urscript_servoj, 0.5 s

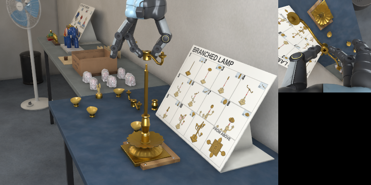R joints 23 30 34 108 -17 43 -123, 701 68 298, 7 10 -99, -79 62 0, 20, tips 0 -23 175, 30 94 176, 0 20 177, -30 100 174. Torso joints 574. Base. Camera 293 -820 522, 37 86 -34, 92 -39 1
servoj([0.4007, 0.5288, 0.5993, 1.8794, -0.2971, 0.7478, -2.1471])
rq_move(222)
set_thumb([0.000, -0.023, 0.175])
set_index([0.030, 0.094, 0.176])
set_middle([0.000, 0.020, 0.177])
set_ring([-0.030, 0.100, 0.174])
set_torso([0.574])
set_base([0.000, 0.000, 0.0000])

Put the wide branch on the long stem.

servoj([0.5840, 0.4464, 0.6418, 1.9442, -0.2235, 0.7802, -2.3411])
rq_move(246)
set_thumb([0.000, -0.012, 0.171])
set_index([0.030, 0.095, 0.176])
set_middle([0.000, 0.003, 0.171])
set_ring([-0.030, 0.100, 0.175])
set_base([0.000, 0.000, 0.0001])
